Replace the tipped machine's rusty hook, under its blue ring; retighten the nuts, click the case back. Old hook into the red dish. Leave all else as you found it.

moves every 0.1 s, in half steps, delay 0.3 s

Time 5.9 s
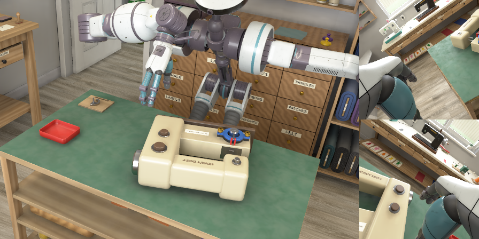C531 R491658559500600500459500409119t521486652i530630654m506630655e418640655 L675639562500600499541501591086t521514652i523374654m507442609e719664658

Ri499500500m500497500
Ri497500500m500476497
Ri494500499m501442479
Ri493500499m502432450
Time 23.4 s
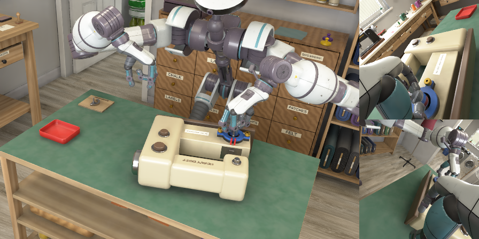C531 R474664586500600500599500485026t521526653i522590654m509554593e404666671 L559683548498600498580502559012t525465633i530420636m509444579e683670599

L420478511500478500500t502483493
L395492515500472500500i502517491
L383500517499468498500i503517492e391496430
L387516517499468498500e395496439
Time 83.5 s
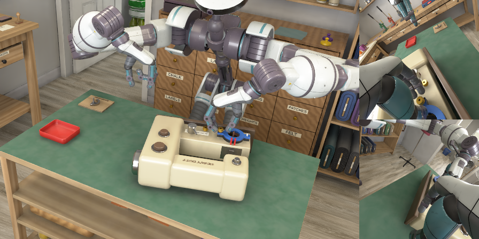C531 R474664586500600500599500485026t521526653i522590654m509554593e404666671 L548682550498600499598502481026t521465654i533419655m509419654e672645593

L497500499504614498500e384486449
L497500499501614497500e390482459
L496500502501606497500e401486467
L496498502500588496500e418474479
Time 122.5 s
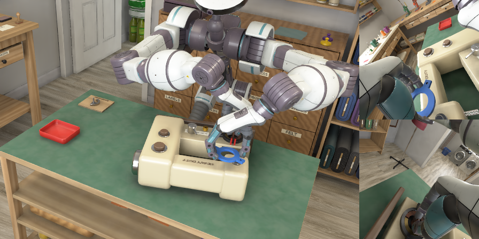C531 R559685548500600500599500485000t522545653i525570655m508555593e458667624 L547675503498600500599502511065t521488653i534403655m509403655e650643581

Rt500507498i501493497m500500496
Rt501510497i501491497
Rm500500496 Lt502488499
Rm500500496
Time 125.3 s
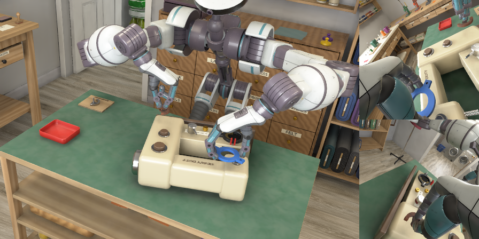C531 R492670562500600499598500478000t521547653i525568655m508556579e419664651 L547675503498600500599502510065t521488654i534403655m509403655e650643581

R379498514501504502500
R381500513
R380498511501502502500e475490535
R380500511501504502500e477488534
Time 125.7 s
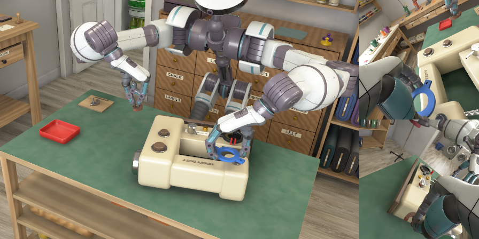C531 R468671565501600499597499476000t521547653i525568655m508556579e411665661 L547675503498600500599502511065t521488654i534403655m509403655e650642581

R380498511e481488530
R381498513501504502500e485492528
R381500513501504502500e487488522
R380500511501504502500e490484516
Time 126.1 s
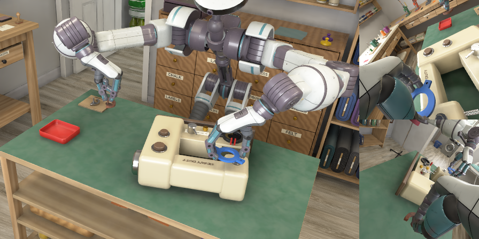C531 R444671568500600500596500473000t521547653i525568655m508556579e406665669 L547675503498600500599502511065t521488654i534403655m509403655e650643581

R383504512e494484514
R389516511501504502500t503508498
R397534509
R417562508499504503500
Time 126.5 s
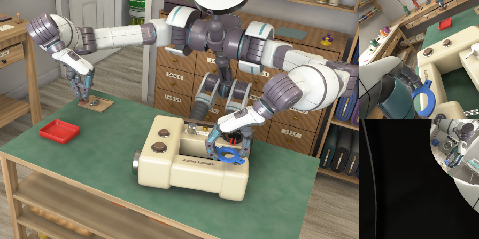C531 R420671571501600500596499471000t521547653i525568655m508556579e403663674 L547675503498600500599502511065t521488654i534403655m509403655e650643581

R440584506
R466602504501502502500e490540521
R485602501501502502500
R497582499
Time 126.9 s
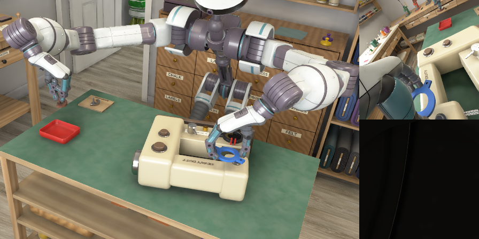C531 R401679573501600500595499469000t522547653i525568655m508556579e402663675 L547675503498600500599502511065t521488654i534403655m509403655e650643581

R500556500
R500528500
R501514502
Lt501488499
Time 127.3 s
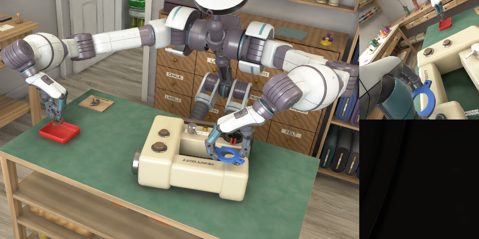C531 R398697573500600500595500468000t522547653i525568655m508556579e401671679 L547675503499600500599502511065t521488654i534403655m509403655e650643581

hold
hold
R500510500
R500524500
R500536500
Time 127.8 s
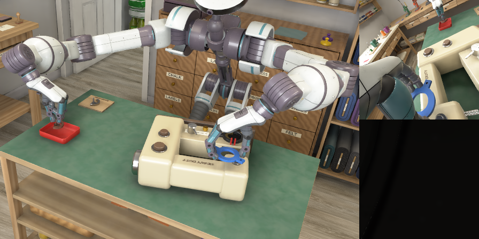C531 R398700573500600500595500468000t522547653i525568655m508556579e400674680 L547675503498600500599502511065t521488653i534403655m509403655e650643581

R500536500
R500528500
R501516502
R501508502
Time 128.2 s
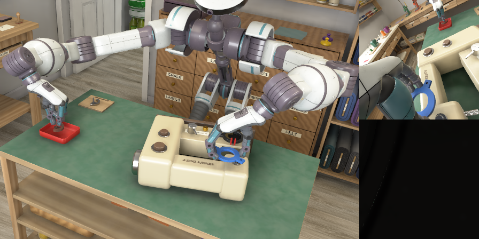C531 R398704573500600500595500468000t522547653i525568655m508556579e400676680 L547675503498600500599502511065t521488653i534403655m509403655e650643581

hold
hold
hold
Rt501504499i501496499
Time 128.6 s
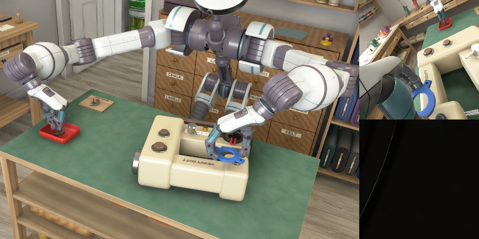C531 R398708573500600500595500468000t522547653i525568655m508556579e400678681 L547675503498600500599502510065t521488653i534403655m509403655e650643581

Rt500501500i500501500
Rt500499500
hold
Rt500499500i500501500
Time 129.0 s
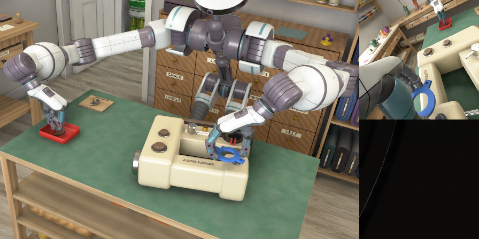C531 R398708573500600500595500468000t522546653i525568655m508556579e400678681 L547675503498600500599502510065t521488653i534403655m509403655e650643581

Rt501499500
Rt500495500i499506500m500500501
Rt500492500i498509500m500500502
Ri499508500m500499509
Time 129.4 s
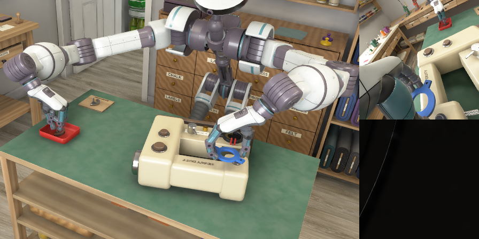C531 R398709573500600500595500468000t521545653i525570655m508556579e400678681 L547675503499600500599502511065t521488653i534403655m509403655e650643581

Rt500497500m500499506
Rm500499508
Rm500500506
R500490500m500500506
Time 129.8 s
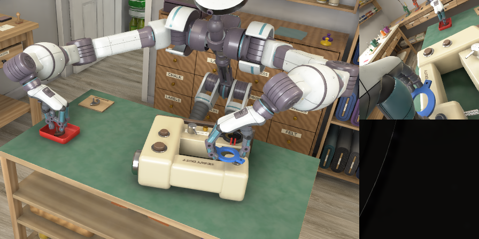C531 R398709573500600500595500468009t521537653i523578655m509555584e400678681 L547675503498600500599502511065t521488653i534403655m509403655e650643581

R500476500m500500503e498482496
R502462504m500500502
R505456509
R513460529500502500500
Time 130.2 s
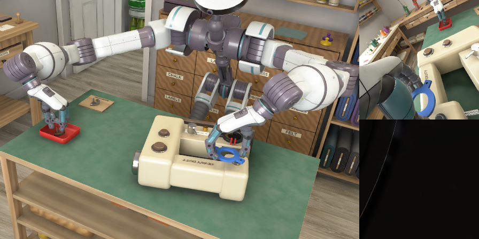C531 R398707573500600500595500468009t521537653i524579655m509554592e400678681 L547675503499600500599501511065t521488653i534403655m509403655e650643581

R521468554500504500500
R530480581500508500500e462508593
R537488596499510498500e460510612
R539494604501510497500e465508621
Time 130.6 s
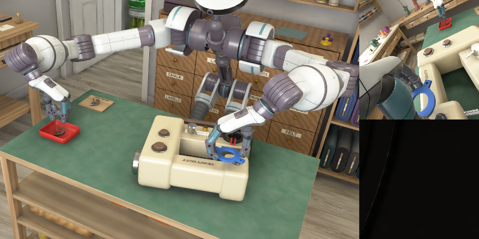C531 R400700576499600500594501467009t521537653i524579655m509554593e399674682 L547675503498600500599502511065t521488653i534403655m509403655e650643581

R542498604501508497500
R542498604501508497500
R542502606501510497500
R542502606501510497500e487488621
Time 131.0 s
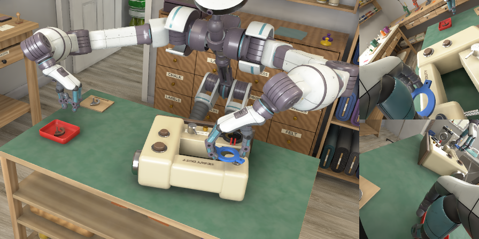C531 R407697595499600500592501461009t521538653i524579655m509554593e392676703 L547675503498600500599502510065t521488653i534403655m509403655e650643581

R542500606500510496500e492480623
R540500601501508497500e498476615
R535502592501508497500
R528506569501506497500
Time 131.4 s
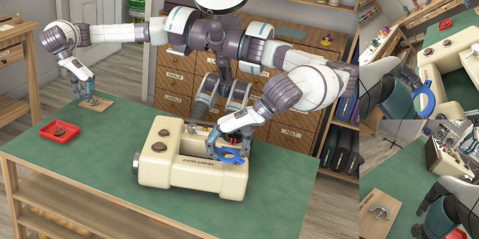C531 R416697615498600499589501455009t521538653i524579655m509554593e388675727 L547675503498600500599502510065t521488653i534403655m509403655e650643581

R516512541
R507514519
R501510506
hold
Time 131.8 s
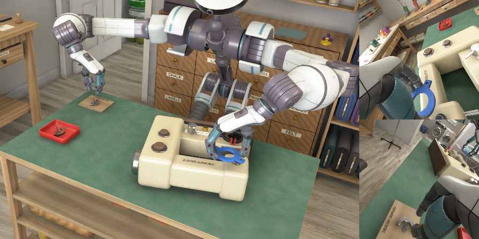C531 R422698632499600499587501451009t521538653i524579655m509554593e389671747 L547675503498600500599502510065t521488653i534403655m509403655e650643581

R501500502
hold
hold
hold
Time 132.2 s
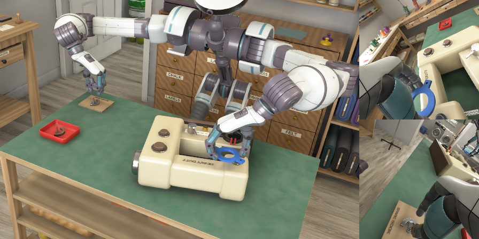C531 R423699633500600500587500451009t521538653i524579655m509554593e389670750 L547675503498600500599502511065t521488653i534403655m509403655e650643581

R495512498
R490524498
R490532498
R493534499
R497528499
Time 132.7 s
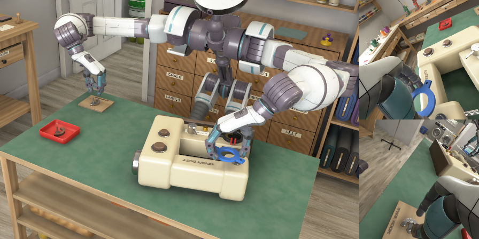C531 R422700633500600500587500451009t521538653i524579655m509554593e389671751 L547675503498600500599502510065t521488653i534403655m509403655e650643581

R498518501
R500508500
hold
hold
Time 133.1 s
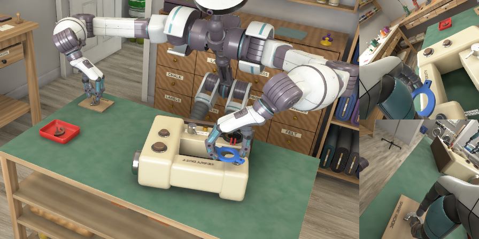C531 R421706633500600500587500451009t521538653i524579655m509554593e389672751 L547675503499600500599502510065t521488653i534403655m509403655e650643581

hold
Rt500504500i500496500
Rt500505500i500494500
Rt500505500i501494500
Rt500505500i501494500
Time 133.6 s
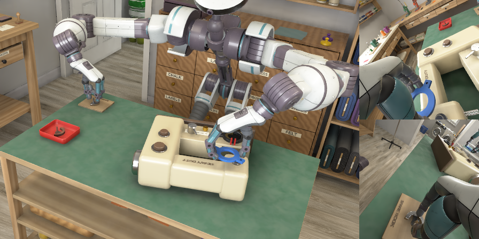C531 R421707633500600500587500451009t521538653i524579655m509554593e389672752 L547675503498600500599502511065t521488653i534403655m509403655e650643581

Rt500504500i501494500
Rt500505500i501494500
Rt500505500i501494500
Rt500502499i500497499
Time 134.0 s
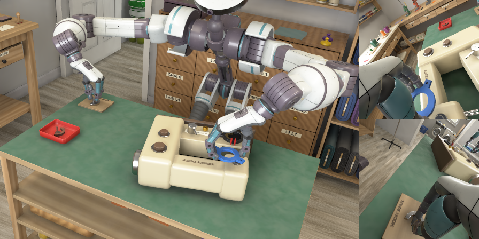C531 R421707633500600500587500451000t522544653i524572655m509554593e389672752 L547675503498600500599502511065t521488653i534403655m509403655e650643581

Rt501505498i501494497m500500498
Rt501508497i501491496m500499496
Rt501509497
Rt501509497i502491497m500500496
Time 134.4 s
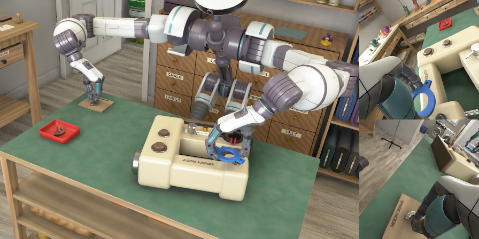C531 R421707633500600500587500451000t521545654i525568656m509554593e389672752 L547675503498600500599502511065t521488653i534403655m509403655e650643581

Rm500500496
Ri501491497m500500496
Rm500500496
R501498502
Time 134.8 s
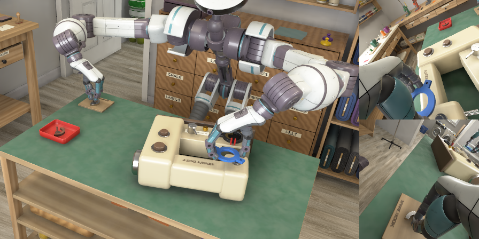C531 R421707633500600500587500451000t522547653i525568655m509554588e389672752 L547675503498600500599502511065t521488653i534403655m509403655e650643581

R501482502m500500496
R500460500
R499430498m500501497
R499406498e495484478
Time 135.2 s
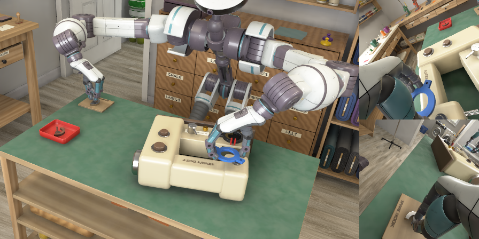C531 R421707633500600500587500451000t521547653i525568655m509554583e389672752 L547675503499600500599502511065t521488653i534403655m509403655e650643581

R504388496500498500500e494482462
R512386492m500501498e494484449
R527400478502496499500e494490431
R541418461e495492420
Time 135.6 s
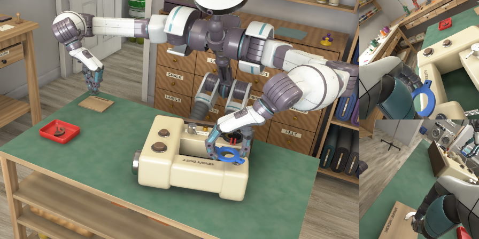C531 R421692633500600499587500451000t521547653i525568655m509555580e389670749 L547675503499600500599501511065t521488653i534403655m509403655e650643581

R561444443500496500500e498496407
R575464431
R585482424500496500500
R586494423
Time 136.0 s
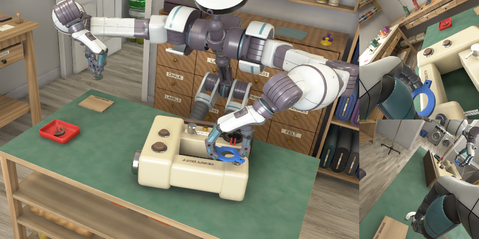C531 R427673627500600500588500453000t521547653i525568655m509556578e388668737 L547675503499600500599501511065t521488653i534403655m509403655e650642581

R587500420500498500500e516502398
R587500420498498501500e519496401
R588500422498496501500e526496400
R588500422e530500400
